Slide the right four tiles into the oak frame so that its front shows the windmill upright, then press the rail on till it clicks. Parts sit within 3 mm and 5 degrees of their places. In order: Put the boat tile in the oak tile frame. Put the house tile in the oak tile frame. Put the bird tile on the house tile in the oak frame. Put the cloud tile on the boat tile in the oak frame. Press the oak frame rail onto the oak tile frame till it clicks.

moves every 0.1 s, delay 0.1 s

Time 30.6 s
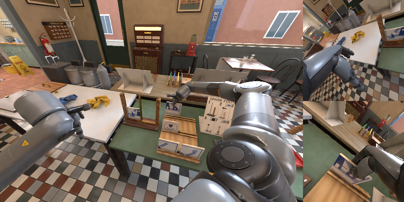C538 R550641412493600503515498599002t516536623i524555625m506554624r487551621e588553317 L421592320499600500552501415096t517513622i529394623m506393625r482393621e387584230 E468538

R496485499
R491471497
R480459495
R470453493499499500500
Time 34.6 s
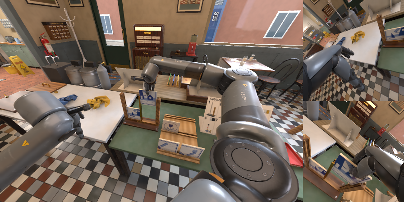C538 R496604394493600505513496599002t516536623i524555625m506554624r487551621e574547325 L421592320499600500552501415096t517513622i529394623m506393625r482393621e387584230 E468538

R500553499499500500500
R500552499
R500551499
R500548499
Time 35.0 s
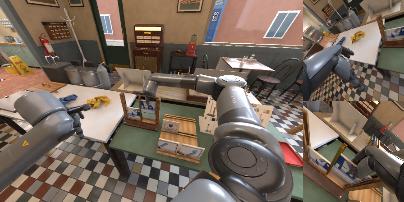C538 R496628394494600503513497599002t516536623i524555625m506554625r487551621e572555327 L421592319499600500552501415096t517513622i529394623m506393625r482393621e387584230 E468538

R501539499
R501529499
R500519499
R500513499
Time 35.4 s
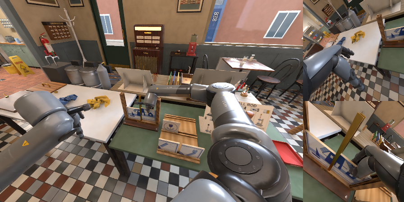C538 R496644394493600504513497599002t516536623i524555625m506554625r487551621e569561328 L421592319499600500552501415096t517513622i529394623m506393625r482393621e387584230 E468538

R500506499
Rt506535482i498478489m500490494
R500500499500501500500
hold
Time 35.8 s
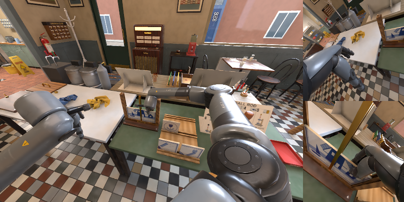C538 R496646394493600504513497599001t517536623i524555625m506554624r487551621e568562329 L421592320499600500552501415096t517513622i529394623m506393625r482393621e387584230 E468538

hold
Rt504527489i499483493m500492496r500495498
Rt501510497i500494498m500497499r500498499
R500499499t500499500i500501500m500501500r500501500
Rt500499500i500501500m500501500r500501500
R500498499t500498500i500501500m500502500r500502500
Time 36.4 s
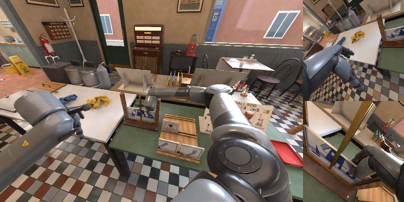C538 R496646394493600504514497599006t517534623i524558625m506556625r487553622e568562328 L421592320499600500552501415096t517513622i529394623m506393625r482393621e387584230 E468538

R500496499t500498499i500502499m500502499r500502500
R500485500t500495499i501505499m500507499r499508500
R499472500t500490500i501512499m500512500r499514500
R500458500m500511501r499511499e507479498
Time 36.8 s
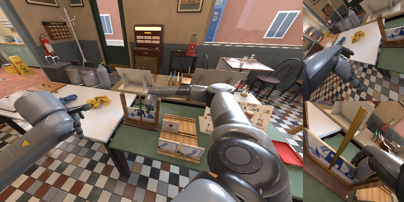C538 R496640394493600504514497599017t517529623i525563624m506563624r486561622e570559328 L421592320499600500552501415096t517513622i529394623m506393625r482393621e387584230 E468538

R500450500r499509499
R500446500i500502501
R500446500m500501500
R500447500i500499500
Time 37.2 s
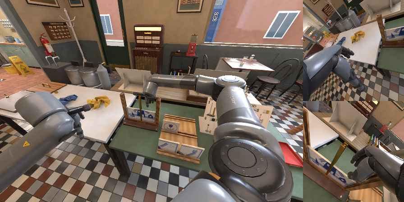C538 R496617394493600504514497599029t517524623i526570625m506569625r485570621e574550326 L421593320499600500552501415096t517513622i529394623m506393625r482393621e387584230 E468538

R500451499
R500461497
R500473493499500498500
R500483481498500493500
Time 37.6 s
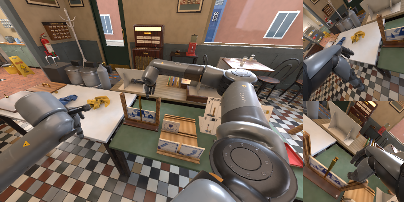C538 R496600392494600504514497599029t517524623i526569624m506570625r485570621e575544325 L421593320499600500552501415096t517513622i529394623m506393625r482393621e387584230 E468538

R502493467498500489500
R507506456498501487500
R511518450497502486500
R516529450497502487500
